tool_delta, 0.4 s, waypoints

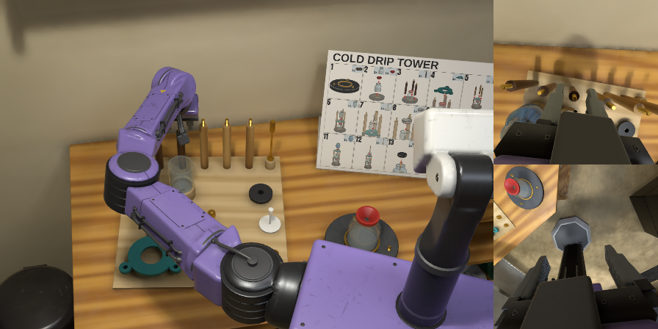R 443 969 778, 0 100 0, 96 0 -28, 94. L -134 1216 1235, -1 91 42, 100 0 3, 39. Base. Camera 1377, 2 74 67, 100 -2 0

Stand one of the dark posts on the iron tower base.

R500501500 L480500544500499501500 B500500500
